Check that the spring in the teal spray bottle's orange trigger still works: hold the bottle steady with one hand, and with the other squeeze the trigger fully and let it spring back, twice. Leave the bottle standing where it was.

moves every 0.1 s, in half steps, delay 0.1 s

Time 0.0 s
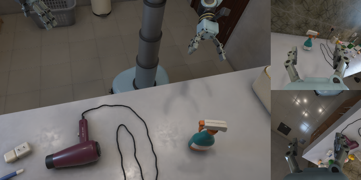C556 R416624411500600500585500447104e455594475 L574628374489522403405470504104e624589490

hold
R500504500 L500502500
R500512500e500512500 L500512500e500512500
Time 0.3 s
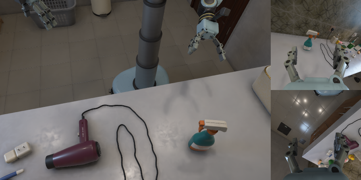C556 R416624411500600500585500447104e455594475 L574628374489522403405470504104e624589490

R500526500e500528500 L500526500e500528500
R502538501e500540500 L500538500e500540500
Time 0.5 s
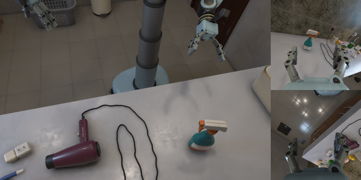C556 R416626411500600500585500447104e455595475 L574630374489522403405470504104e624590490

R502546501e502544501 L500546500e498544499
R500552500e501544503 L500552500e496544500
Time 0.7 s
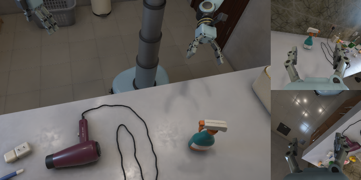C556 R416631411500600500585500447104e455599475 L574635374489522403405470504104e624594490

R500548500e501542503 L499548502e497542501
R499542502e500542500 L501542503e500540500
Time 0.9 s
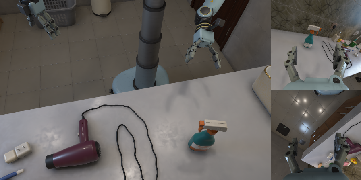C556 R416637411500600500585500447104e455604475 L574641374489522403405470504104e624599490

R500540500e500542500 L502542501e502540501
R500538500e500542500 L500540500e503540499
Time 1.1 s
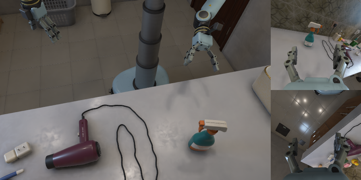C556 R416641411500600500585500447104e455608476 L574645374489522403405470504104e624603490

R500538500e500542500 L500538500e500542500
R500540500e500542500 L500540500e500542500
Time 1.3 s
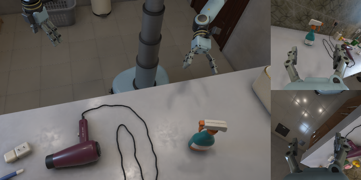C556 R416646411500600500585500447104e455612476 L574650374489522403405470504104e624608490

R500542500e500542500 L500542500e500540500
R502540501e500542500 L500540500e500540500
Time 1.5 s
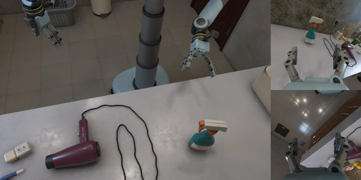C556 R416650411500600500585500447104e455617476 L574654374489522403405470504104e624612490

R502540501e500542500 L500540500e502540501
R500542500e500542500 L501540503e500540500
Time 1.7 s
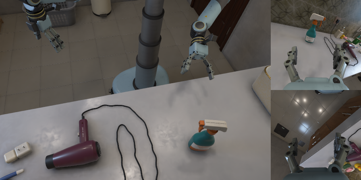C556 R416654411500600500585500447104e455621476 L574658374489522403405470504104e624617490

R500540500e498542499 L501540503e500540500
R500536500e498542499 L500538500e502540501
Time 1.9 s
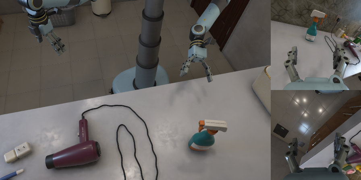C556 R416659411500600500585500447104e455626476 L574663374489522403405470504104e624621490

R500530500e497542497 L500530500e504538500
R500520500e497530497 L500518500e504528500
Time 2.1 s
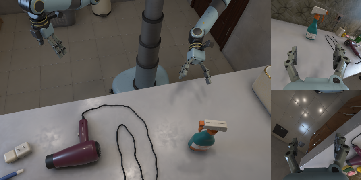C556 R416663411500600500585500447104e455630475 L574667374489522403405470504104e624625490

hold
hold
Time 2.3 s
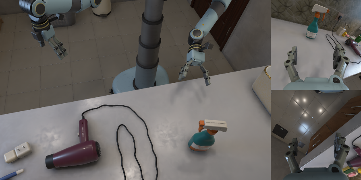C556 R416665411500600500585500447104e455634475 L574668374489522403405470504104e624628490

hold
hold
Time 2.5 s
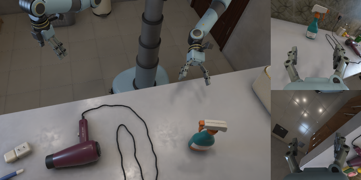C556 R416664411500600500585500447104e454634475 L574668374489522403405470504104e625629490

hold
R509504493500504494474 L500510474498500495500
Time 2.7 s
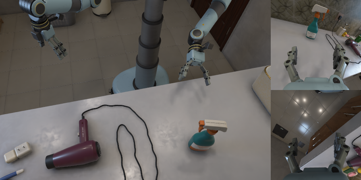C556 R416664411500600500585500447104e455634475 L574668374489522403405470504104e624629490

R520508482499508487500 L502520444496498490500
R529510473499512482500 L505528420493498486500
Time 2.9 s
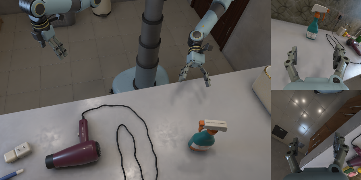C556 R417665410503600500584497446096e454634475 L574670371490521403404473504104e624630488

R534510471500516478500 L506532407492498482500
R538508472501518477500 L509534402493498480500
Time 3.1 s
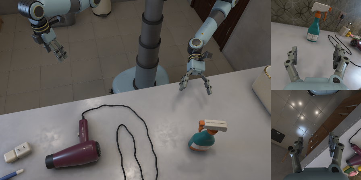C556 R421666407510599499581491442078e454633473 L574673361492519402403478504104e623634481

R539504473502516475500 L511534401496498479500
R537502474503516477500 L510532402498500480500
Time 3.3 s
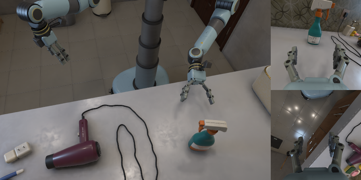C556 R425667404519598499576485436078e453631471 L575677351494517402401486504104e621638471

R533500477504514480500 L510532409501502481500
R528500484503512482500 L508526423502502484500
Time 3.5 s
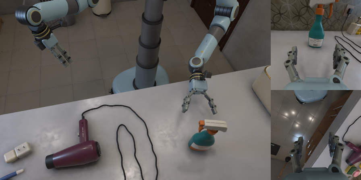C556 R429667401526596499570480432078e453630469 L576680340495516401400493504104e619641462

R520496489502508486500 L507518442503502488500
R510498496501504492500 L503508471502502494500
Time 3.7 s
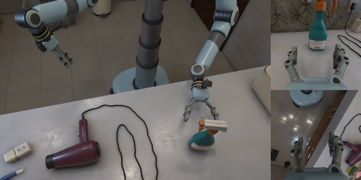C556 R432667399532595499566477429078e452628467 L577682332495517402400499505104e617642454

L501502492
hold
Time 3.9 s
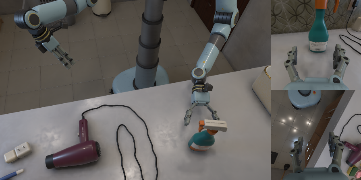C556 R432667399535594500565476428078e452628467 L577683330495518402400500505104e616642451

R500498500 L499500502
L499500497
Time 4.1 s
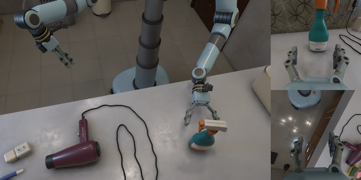C556 R432667399535594500565476428078e452628467 L577683330495518402400500505104e616642451

L494500482
L489500463
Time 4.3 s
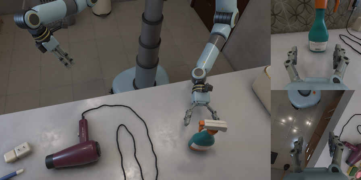C556 R432667399535594500565476428078e452628467 L577683329495518402400500505104e616642450

L487504447
L487506443
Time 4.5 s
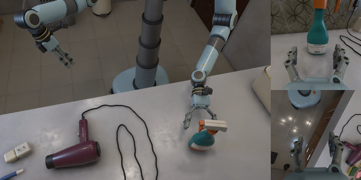C556 R432667399534594499565476428078e452628467 L576683324495518402400500506104e614643447

L490504450
L495504461500500500492
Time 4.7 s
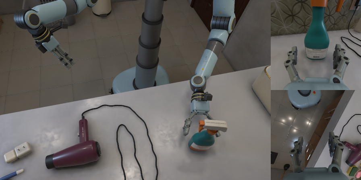C556 R432667399534594500565476428078e452628467 L574684318495518402400500506104e611643442

L498504469
L498504473
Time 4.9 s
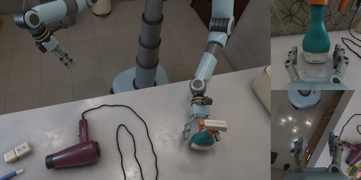C556 R432667399534594500565476428078e452628467 L574684314495518402400500506100e608644438

hold
hold
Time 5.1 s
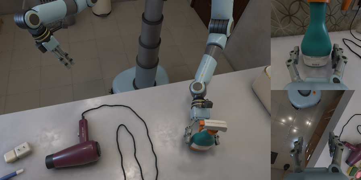C556 R432667399534594500565476428078e452628467 L574685311495518402400500506096e607644435

hold
L500498500500500500482
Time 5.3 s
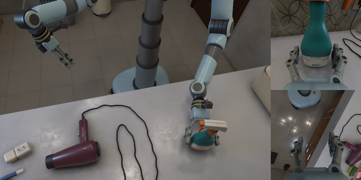C556 R432667399535594500565476428078e452628467 L574685312495518402400500506096e607644435

hold
hold
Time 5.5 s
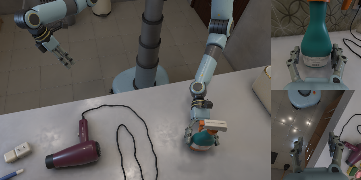C556 R432667399535594500565476428078e452628467 L574685311495518402400500506089e607644435

hold
L502500501500500500497
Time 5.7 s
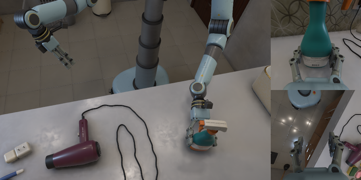C556 R432667399535594500565476428078e452628467 L574685311495518402400500506079e607644435

hold
hold
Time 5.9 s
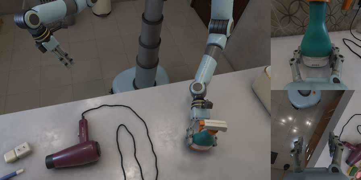C556 R432667399535594500565476428078e452628467 L574685311494518402400500506079e607644435

R513498495501506492500 L503480499
R527498487505512483500 L505458498497498501500
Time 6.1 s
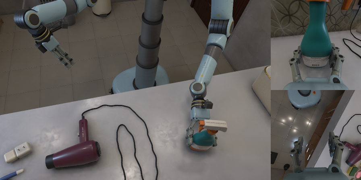C556 R433667399535594499565475428078e452628467 L574685311495518402400500506079e607644435

R537494483508516475500 L500432496497500501500
R543490481510518472500 L486424503500506500500
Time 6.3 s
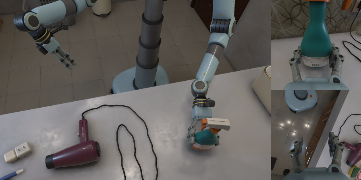C556 R436667397542591500559473424078e452627466 L575680311495518402400500505079e609643435

R544486482510520470500 L460440507498520499500
R544482482510520470500 L438472513498534499500
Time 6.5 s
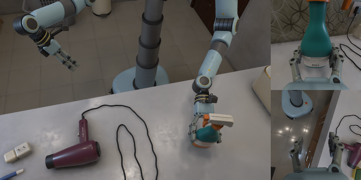C556 R441666395552586500550470419078e451625464 L572672311492518402400500508079e612642436

R544478482511520468500 L426492517498538499500
R545474480513518469500 L422498520497540501500
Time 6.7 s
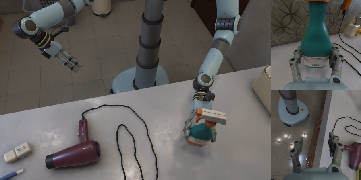C556 R446664393561579500541468414078e450623462 L565670313479518404402500522079e614641436

R543472481515518469500 L423500524497540501500
R543470481515518469500 L423498529497540501500
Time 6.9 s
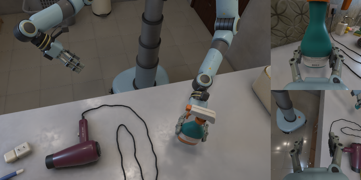C556 R451661390570572499531469410078e450622461 L557671315465517408406501535079e613642436

R541468480513516469500 L422496532497540501500
R540466482513516469500 L422496537499540502500
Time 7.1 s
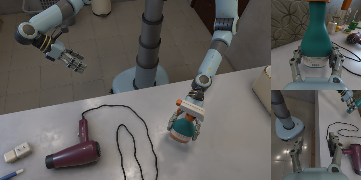C556 R455658388577564499522471407078e449620459 L549671318453516413412501548079e612642436

R538464481515516469500 L422496541500540500500
R539464479518516468500 L424496546500540500500
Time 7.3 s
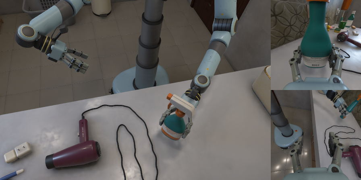C556 R459654386584554497513474404078e449619458 L540670322441515421420501560079e611642436

R539462479516514468500 L425494549500540500500
R537462479516514468500 L425494551500540500500
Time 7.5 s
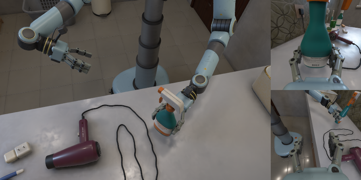C556 R464650384589545495505480402078e449617457 L533670326430515430429502571079e609643435

R534462480516514468500 L426492553503540499500
R533462479516512468500 L429492557503540499500
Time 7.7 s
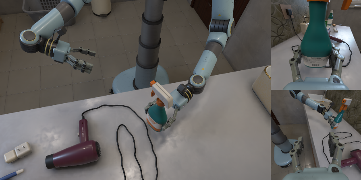C556 R468646381594534493498486401078e450616456 L525669332421515441440502580079e607643435

R529464477515512469500 L431492560503540499500
R526466478515512469500 L433494563503540499500
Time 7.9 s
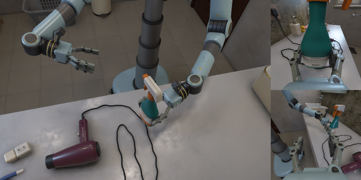C556 R471642379597523491493492401078e450616455 L517668338414516452452503588079e605644434

R520472482511510474500 L434490565503542499500
R516478487508508480500 L437490567503542499500
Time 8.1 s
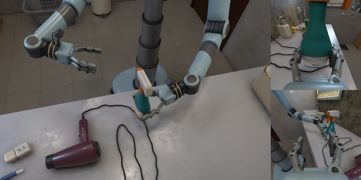C556 R474639376598513488488499401078e451615454 L510668344408517465465503594079e602645433

R509488493 L439490568503540499500
L440488570504540500500
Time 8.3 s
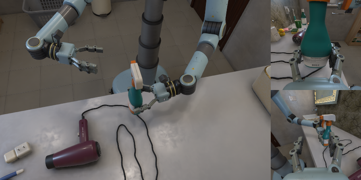C556 R475637375599507486485502401078e452615454 L504667351404517480480503598079e598645432

R499498502500500500500 L445486570504538500500
L448488567504536500500
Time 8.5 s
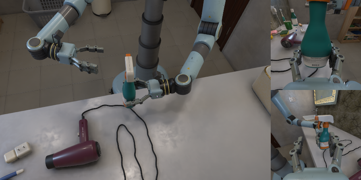C556 R475637375599507486485502401078e452615454 L497665358402518493494502600079e593646432

L456488558503532499500
L468490545503526499500
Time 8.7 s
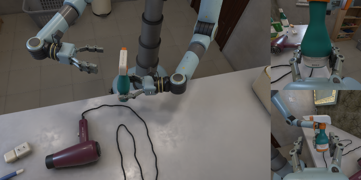C556 R475637375599507486485503401078e452615454 L492664365402518506506501600079e589646431

L483494525
hold
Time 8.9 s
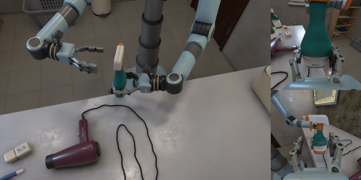C556 R475637375599507486485503401078e452615454 L489663369403518514514501599079e585646430

hold
hold
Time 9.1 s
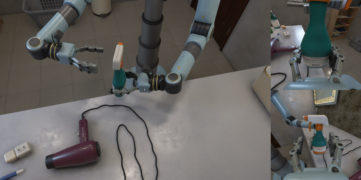C556 R475637375599507486485503401078e452615454 L489664369403518514514500599079e584646430

hold
hold
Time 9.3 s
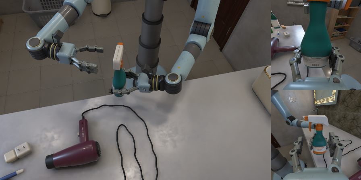C556 R475637375599507486485503401078e452615454 L489664369403518514514500599079e584646430

R501498503
hold
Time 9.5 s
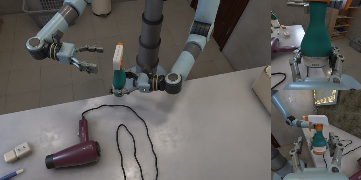C556 R475637375599507486485503401078e452615454 L489664369403518514514500599079e584646430

hold
hold
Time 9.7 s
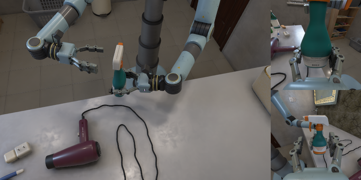C556 R475637375599507486485503401078e452615454 L489664369403518514514500599079e584646430

R522502498501498498497
R544504494
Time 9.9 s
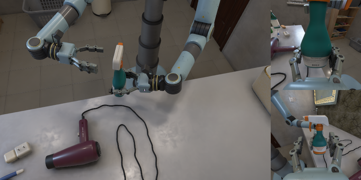C556 R475637375599507486485503401078e452615454 L489664369403518514514500599079e584646430

R560506491503498499500 L502496501
R564506492503498499500
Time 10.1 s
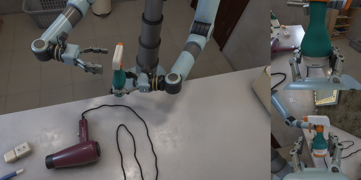C556 R481638374599506487486503401075e455616453 L489664369403518514514500599079e584646430

R557506493502498501500
R545504495
